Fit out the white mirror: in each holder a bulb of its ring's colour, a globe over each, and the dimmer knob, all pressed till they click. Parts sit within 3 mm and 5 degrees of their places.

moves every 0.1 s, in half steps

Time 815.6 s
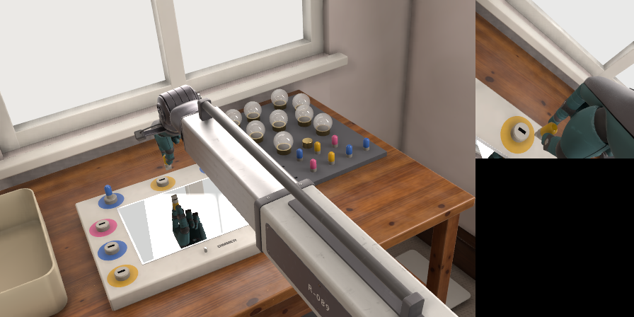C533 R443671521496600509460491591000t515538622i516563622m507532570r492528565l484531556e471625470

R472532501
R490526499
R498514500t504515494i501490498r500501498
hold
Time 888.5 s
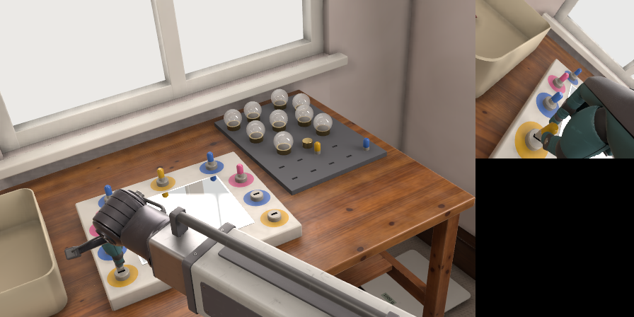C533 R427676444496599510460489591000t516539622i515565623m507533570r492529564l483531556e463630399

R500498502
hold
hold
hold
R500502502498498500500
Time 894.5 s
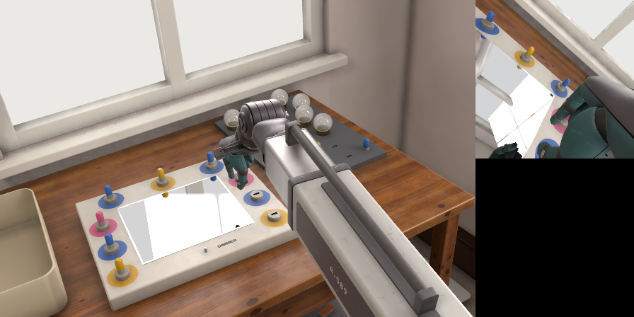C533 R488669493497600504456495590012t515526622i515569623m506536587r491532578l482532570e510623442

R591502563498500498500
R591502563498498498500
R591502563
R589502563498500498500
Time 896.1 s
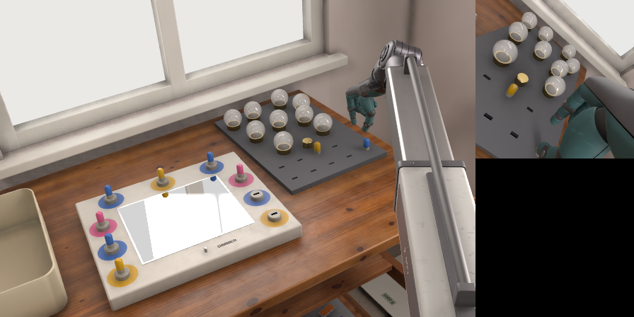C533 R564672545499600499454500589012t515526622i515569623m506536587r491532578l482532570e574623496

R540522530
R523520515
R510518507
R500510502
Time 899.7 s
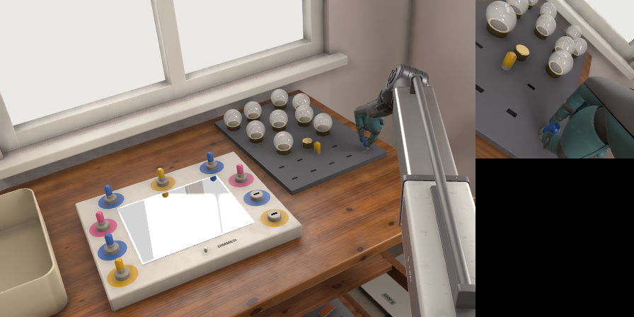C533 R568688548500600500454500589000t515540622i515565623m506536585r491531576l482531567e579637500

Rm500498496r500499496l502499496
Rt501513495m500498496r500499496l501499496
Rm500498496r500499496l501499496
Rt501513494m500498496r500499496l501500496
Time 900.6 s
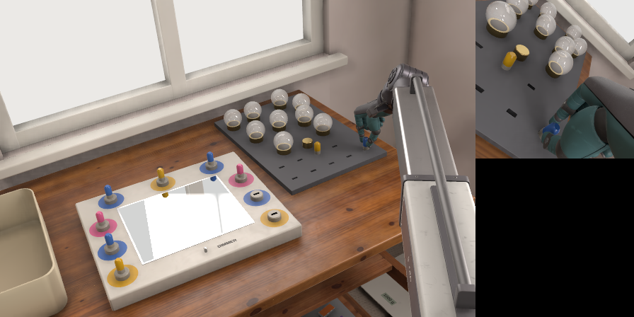C533 R568688548500600500454500589000t516539622i515565623m507534577r492528567l483530558e579637500

R496488500m500499496
R494478498m500499496r500500497
R490464495m500499496
R481452487
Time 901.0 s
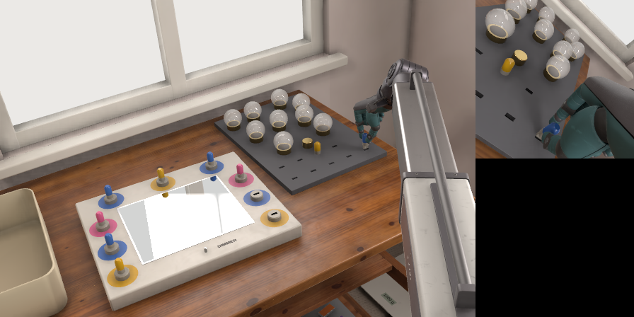C533 R568683547500600500454500589000t516539622i515565623m507533573r492528565l483531557e579633500

R461442474m500500497
R442446461502502500500
R423458450
R413472441502502500500
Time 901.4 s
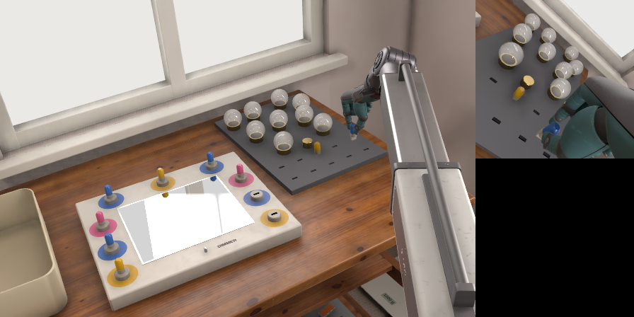C533 R556672540500600501455499589000t516539622i515565623m507533570r492528565l483531557e568624491

R409482437502502500500
R407488437504502502500
R407492437504504502500
R409492439
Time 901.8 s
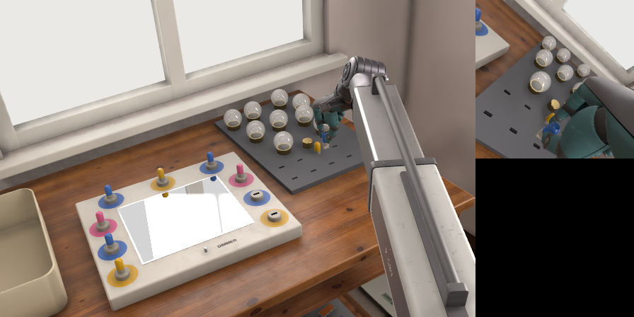C533 R537669527499600504458496590000t516539622i515565623m507533570r492528565l483531557e552622476

R409492439502502500500
R407492439502504500500
R407492437502504502500
R409494437502502502500
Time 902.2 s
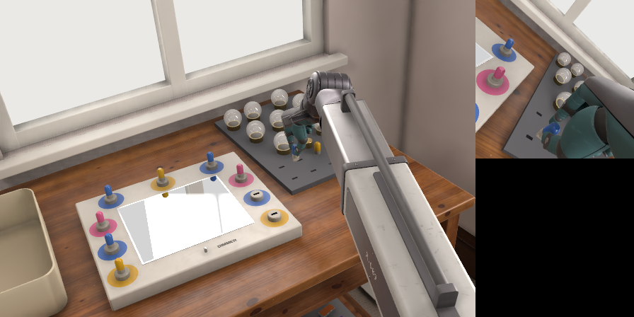C533 R518668513499600506460494591000t516539622i515565623m507533570r492528565l483531557e535622461

R409498439502502502500
R413506443502502500500
R427520450
R444530463
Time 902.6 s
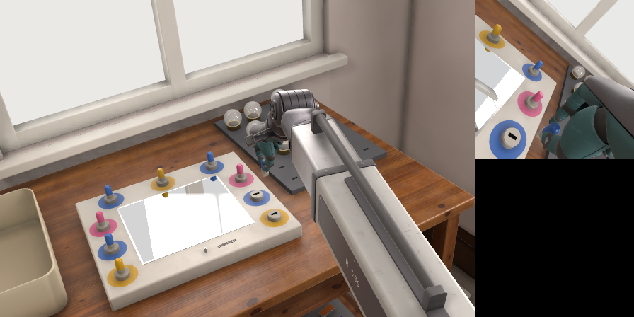C533 R500669501499600508461492592000t516539622i515565623m507533570r492528565l483531557e520623449

R465534478500500502500
R483530489
R492520496
R498510500
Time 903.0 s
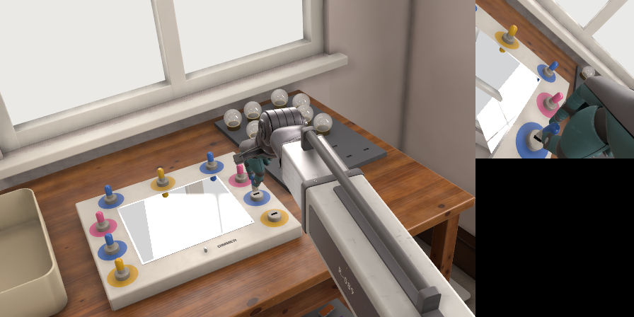C533 R495675498498600508461492592000t516539622i515565623m507533570r492528565l483531557e517628445

R500506502
R500502502
hold
hold
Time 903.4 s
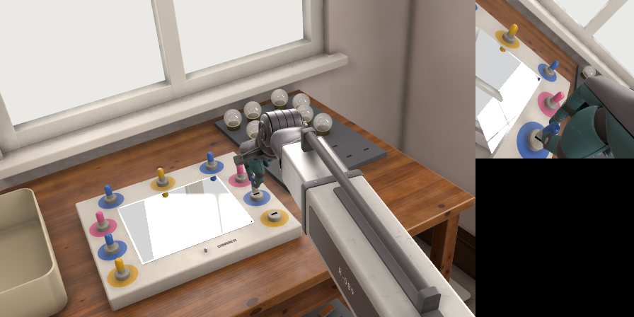C533 R495676498498600508461492592000t516539622i515565623m507533570r492528565l483531557e517629445

R500502498504500498500
R500502496506500498500
hold
R498502500
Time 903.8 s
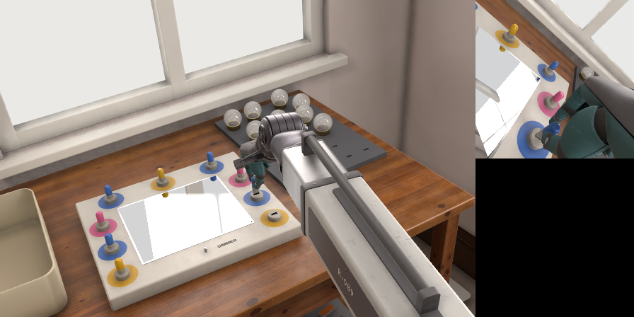C533 R495676497499599510461490592000t516539622i515565623m507533570r492528565l483531557e517630444

R498504502
R500506504
R500506504
R500506504
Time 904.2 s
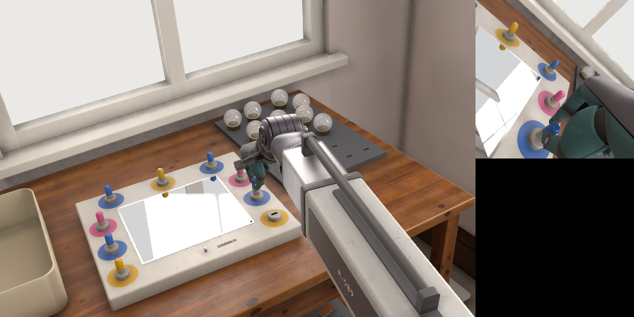C533 R496677498499599510461490592000t516539622i515565623m507533570r492528565l483531557e517631444

R500506502
R498506500
hold
hold
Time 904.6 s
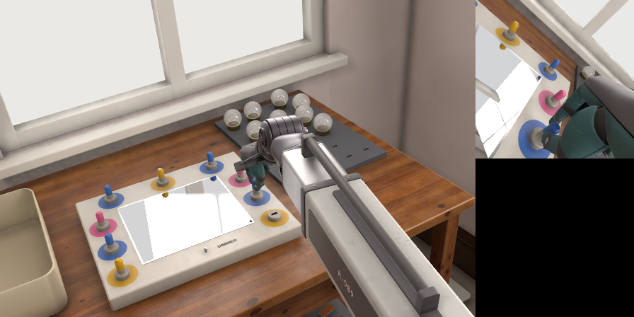C533 R495678498499599511461490592000t516540622i515565623m507533570r492528565l483531557e517631444

hold
R500504500
R500506500t502513495i501489498
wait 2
R498496500
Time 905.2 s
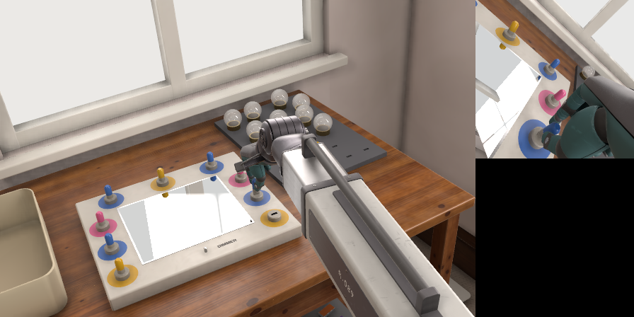C533 R496678498498599511461490592000t516540622i515565623m507533570r492528565l483531557e517632444

R498490500
R498490502
R500496504
R500498504
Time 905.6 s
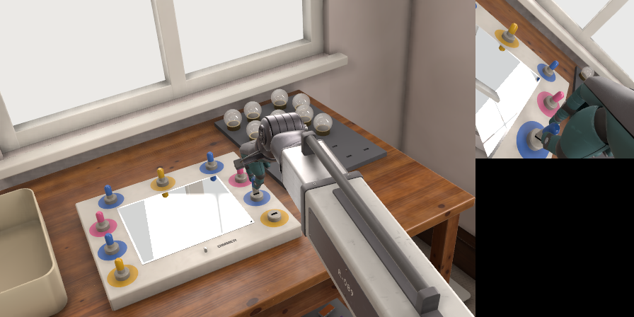C533 R496676498499599510461490592000t516539622i515564623m507533570r492528565l483531557e517630444

hold
hold
hold
R498502500496498500500
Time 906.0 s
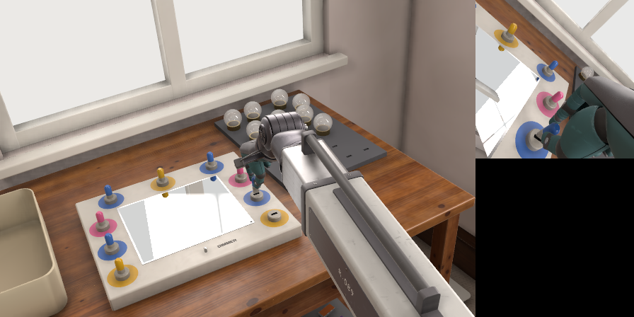C533 R496676498499599510461490592000t516539622i515564623m507533570r492528565l483531557e517630445

R498502500492498500500
R498504502
R500506504
R500506504
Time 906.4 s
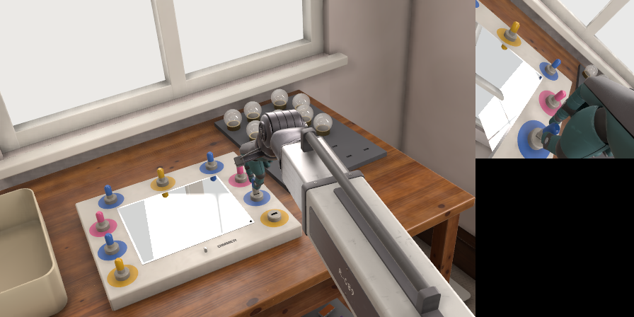C533 R496677498499600507461493592000t516539622i515564623m507533570r492528565l483531557e517630446

R500506504
R500506502
R498506500
R498504500
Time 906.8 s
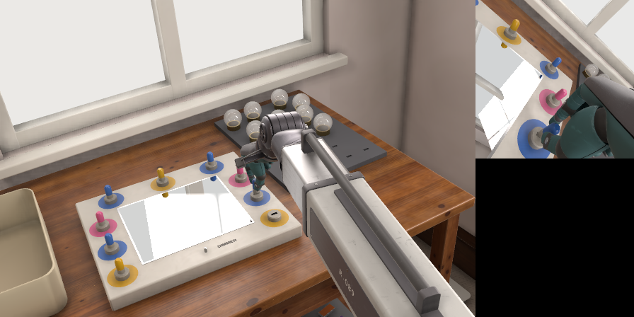C533 R496678499499600507461493592000t516539622i515564623m507533570r492528565l483531557e517631447

hold
hold
R500504500
R498508500t502510496i501492498
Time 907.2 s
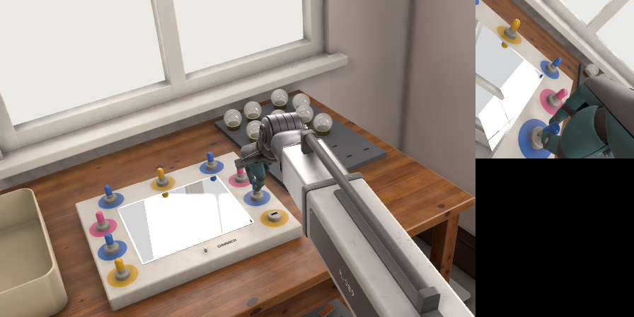C533 R496678499499600507461493592000t516539622i515564623m507533570r492528565l483531557e517631447

R498508500t500503499i500497500r500500499
Rt500499500i500499500r500500499l501500500
Ri500501500r499500500l500500499
R500498502t500499500r499500500l500500501
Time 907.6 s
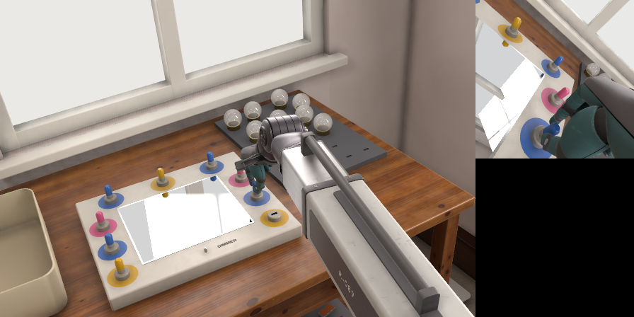C533 R496679498499600507461493592000t516538622i515566623m507533570r492528565l483531556e517632446

R500492502t500499500i500501500r500500499l500500501
R498486500t500497500i500503500r501500500
R498476500t500492500i500506500m500500504r500500503l500500502
R498468506t500490499m500501507r500501506l500500508
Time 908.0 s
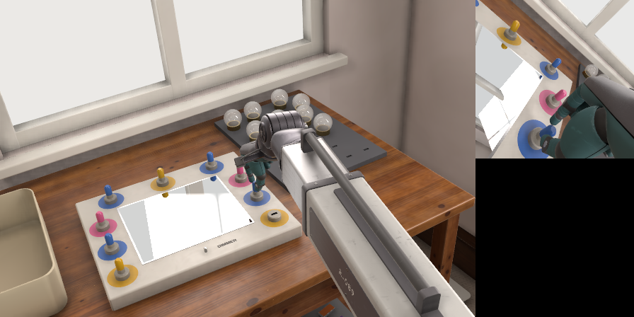C533 R496676498499600507461493592002t516534622i515569623m507533571r492528566l483531557e517629446

R495472522i500503500m500502512l500499508
R490484534t500496500i500499500l500501506
R490496532m499502506r500501503l500501503
R493508522i500497500m499501503r500501503l500501502
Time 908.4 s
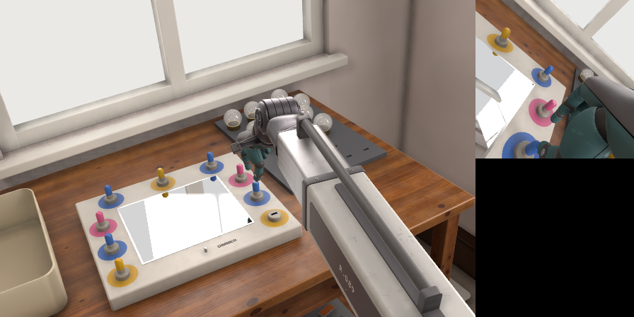C533 R494672504499600507461493592011t515526622i515571623m507534582r492530572l482531565e515626452

R498516508m500501503r500501503l500501502
R500518498m500501503r499501503l500501502
R502520494m500501503r499501503l500501505
R502526496t499497501
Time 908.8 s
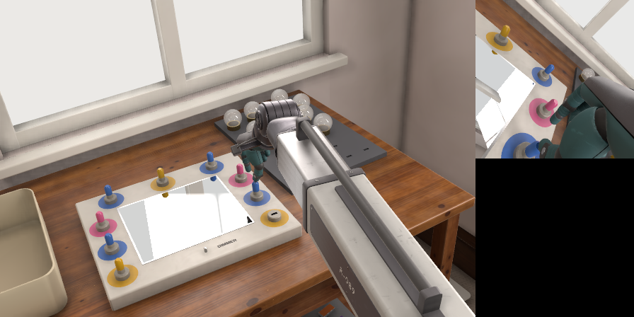C533 R494674504499600507461493592007t516530620i515569623m506536586r491531576l482532568e515628452

R500526498l500500502
R500526498t498491503l500500501
Rt498488504
Rt498487505
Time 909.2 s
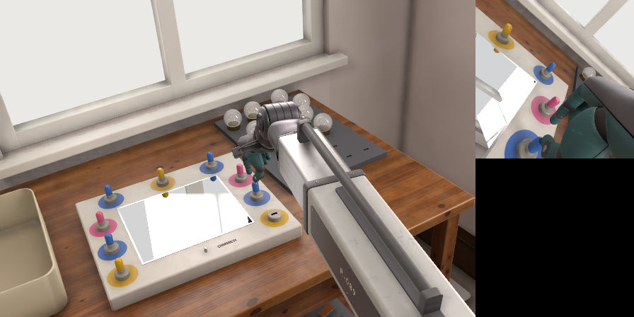C533 R495675503498600507461493592003t516534619i515569623m506536587r491531578l482532570e516629452

Rt498485505
Rt498483505
R500522502t498482506
R498516506t499481506
